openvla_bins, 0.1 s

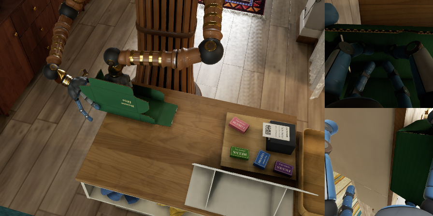R -314 -36 1675, 83 51 22, 12 23 -97, 195, tips 0 -112 177, 126 -8 170, -9 126 170, -110 0 178. L -216 -45 1625, -1 62 78, 87 -38 31, 36, tips 0 27 178, 28 0 179, -2 -28 179, -27 -1 179. Base. Camera 2119, 1 -62 -78

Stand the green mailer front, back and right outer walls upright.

128 128 128 128 128 128 255 128 128 128 128 128 128 128 131 126 128 128 128 128 128 128 128 128 128 69 128 128 128 128 128 128 128 128 128 128 128 128 128 128 128
